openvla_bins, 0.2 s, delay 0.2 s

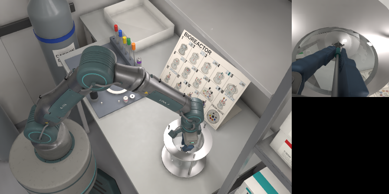R 167 197 1239, 0 59 81, -9 -81 59, 14. Base. Camera 1223, 0 -60 -80

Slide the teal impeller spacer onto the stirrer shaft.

128 128 129 128 128 128 113 128 128 128
